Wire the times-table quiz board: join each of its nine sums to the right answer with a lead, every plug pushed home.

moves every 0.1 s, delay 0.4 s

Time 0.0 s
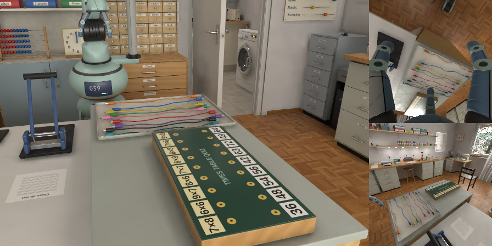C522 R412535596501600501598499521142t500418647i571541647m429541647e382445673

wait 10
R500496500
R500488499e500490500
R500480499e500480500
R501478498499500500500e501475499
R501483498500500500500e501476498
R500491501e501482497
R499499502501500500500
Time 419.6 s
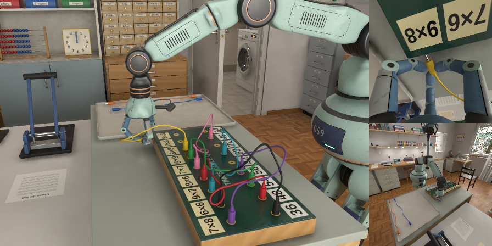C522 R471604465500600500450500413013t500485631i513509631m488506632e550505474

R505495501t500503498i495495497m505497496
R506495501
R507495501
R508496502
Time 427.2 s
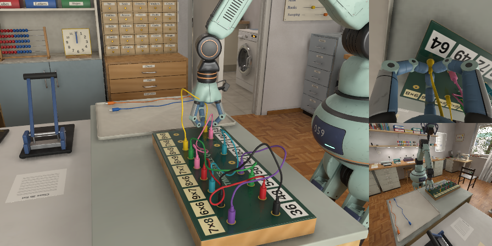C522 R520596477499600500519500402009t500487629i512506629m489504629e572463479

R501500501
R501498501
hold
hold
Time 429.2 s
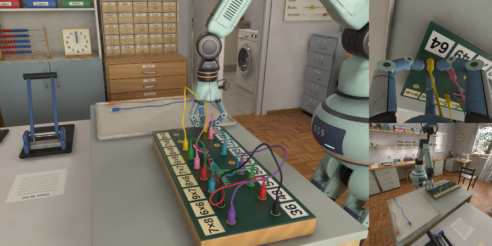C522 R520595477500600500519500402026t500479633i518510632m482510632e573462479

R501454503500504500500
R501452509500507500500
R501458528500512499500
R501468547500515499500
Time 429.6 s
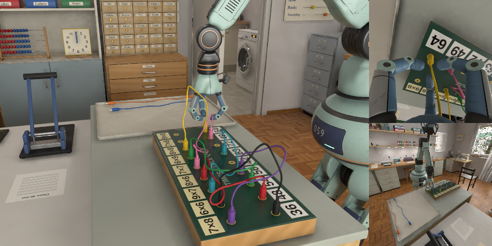C522 R520590477500600500519500402027t500479633i519510633m482510632e577458479

R501483562500516500500
R501495570500515500500
R501500572500515499500
R501501572500515500500
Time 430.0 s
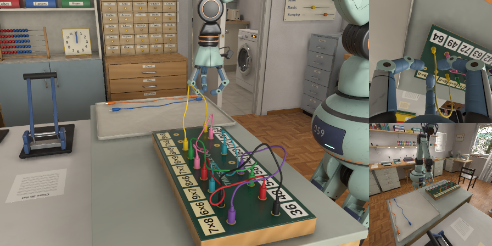C522 R520570480499600500511500401027t500479633i519510633m482510632e588449482

R501501572501515500500
R502500573501515500500
R502500572501514500500
R501501572501515500500
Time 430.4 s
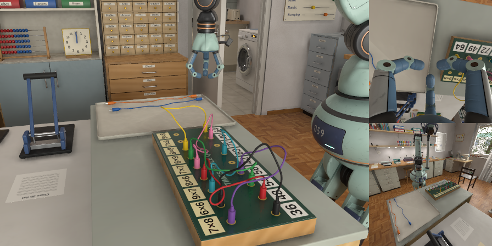C522 R520563511500600499485499401027t500479633i519510633m482510632e589449493

R501504570501515500500
R501509569501515500500
R501520561501512500500
R501531550501509500500
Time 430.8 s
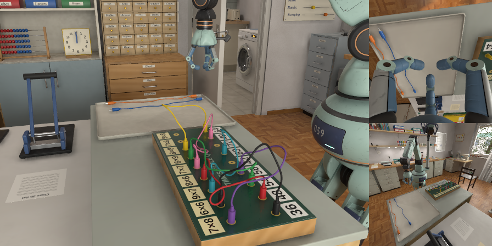C522 R521563539500600499465499406027t500479633i519510633m482510632e586454507

R500541536
R500548526
R500548519
R499544514
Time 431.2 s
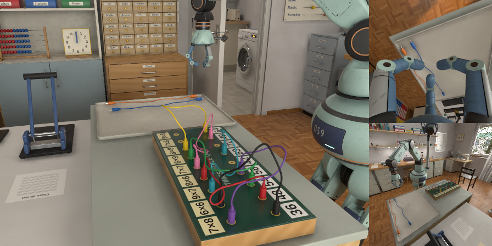C522 R521568573500600499444499417027t500479633i519510633m482510632e581466524

R499534509
R500522505
R500510503
hold
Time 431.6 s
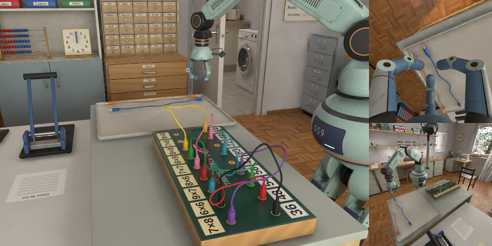C522 R521587586500600499441499419027t500479633i519510633m482510632e577480535

hold
R500500499
hold
hold
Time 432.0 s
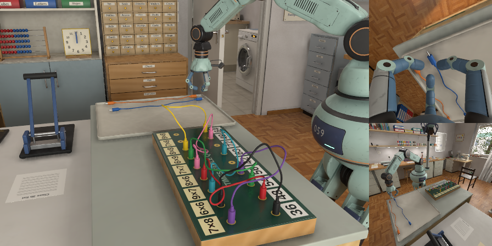C522 R521598589500600500441500419027t500479633i519510633m482510632e574488538

R497506500501502498500
R493513500502503496500
R492518499502503495500
R493518500502503495500
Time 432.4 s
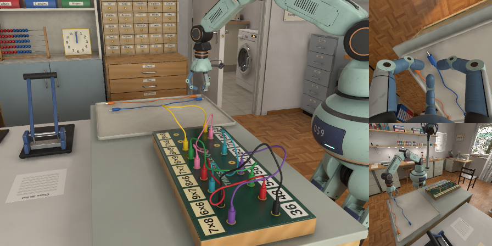C522 R521598589500600500441500419027t500479633i519510633m482510632e574487538

R496517500501502496500
R498515500501501498500
R500511500
R500507500
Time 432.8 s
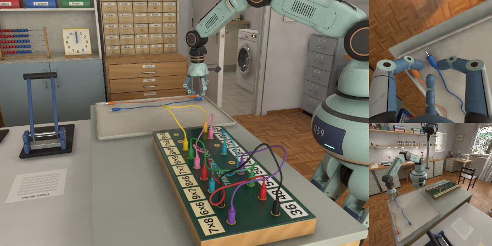C522 R519602588505600502438504421027t500479633i519510633m482510632e571493538

R500505500
hold
hold
R501501500m499501501
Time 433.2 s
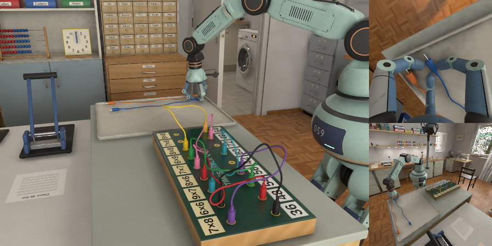C522 R518609588509600503437508423027t500479633i519510633m482510632e569500538

hold
R501501500500500499500
Rm499501502
hold
hold
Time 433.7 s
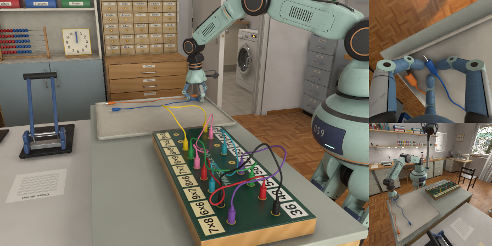C522 R518610588508600503437508423026t500479633i519510633m482510632e569500538

Rt500505500i495498500m504498501
hold
Rt500505500i495498500m504498500
Rt500504500i495497500m504498500
Rt500498500i500499500m504498501
Rt500499499i499499499m500500501
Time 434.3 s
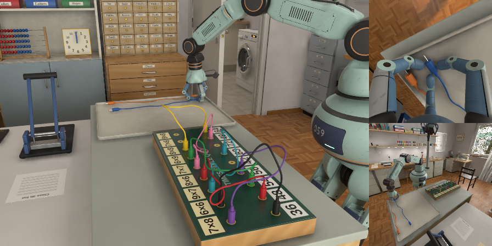C522 R518609588509600503437508423026t500479633i518510633m482510632e569500538

Rt500502498i497497497m502499498
Rt500504498i495497497
hold
R500498500
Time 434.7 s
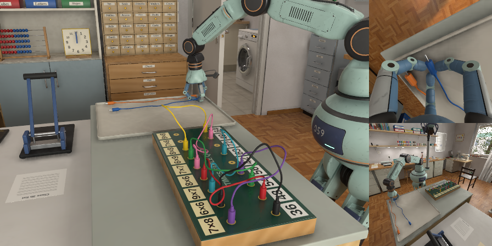C522 R518609588509600503437508423017t500483633i514509633m486508633e569500538

R500494500
R500491500
R501487500500500502500m502500499
R501483500499500504500
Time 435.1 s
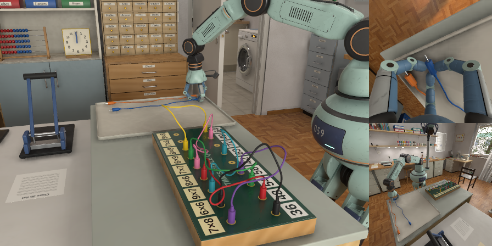C522 R518610588509600503437508423016t500484632i514508632m487507631e569501538

R501480500498500505500
R500479500497500505500
R500484500498500504500
R501492500
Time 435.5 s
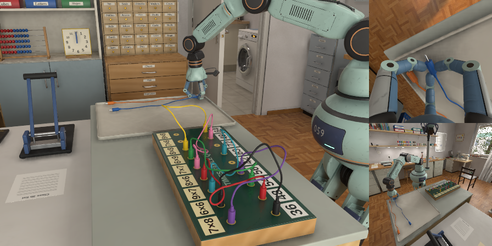C522 R518606588508600503437508423016t500484632i514508633m487507631e570497538

hold
hold
hold
R496494497500500501500
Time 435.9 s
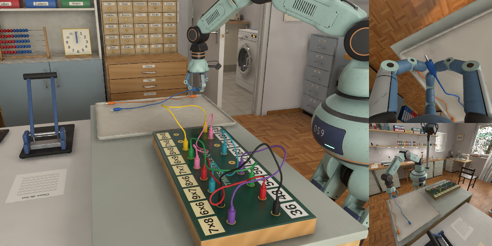C522 R518598588501600500437501423016t500484632i514508633m487507631e573490538

R490487492
R484476485
R477466479500499500500
R470456473500498500500
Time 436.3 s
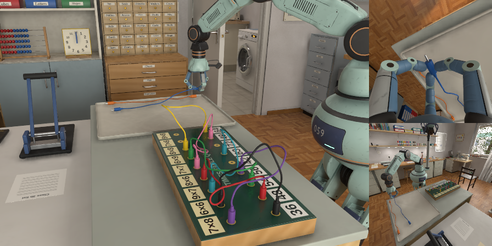C522 R518597588501600500437501423016t500484632i514508633m487507631e573489538

R467451470
R465448468499499500500
R464447467500498500500
R464447467501498501500
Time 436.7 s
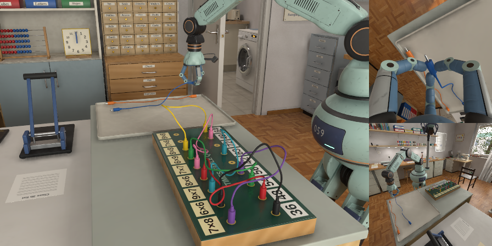C522 R511587582500600500437500422016t500484632i514508633m487507631e572485533

R464447467501499504500
R465449464503499508500
R465453460504498511500
R464459453503498512500
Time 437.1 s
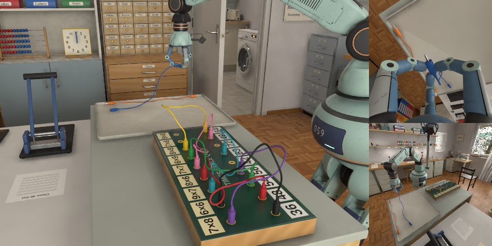C522 R497565568500600500439500421016t500484632i514508633m487507631e569481524

R465468448502498511500t500501500i496497497m503500499
R466479443501498510500
R468487438500498509500
R472492434499498507500
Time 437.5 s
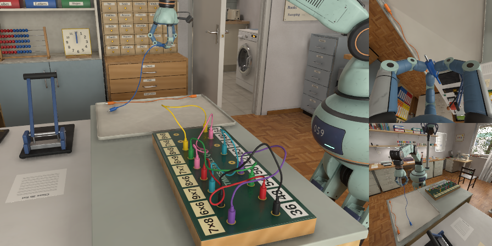C522 R481542552489599505441498419016t500484632i514508633m487507631e567477514

R477495434498498506500
R487496434497498503500
R497497433497497499500
R506498432497497495500
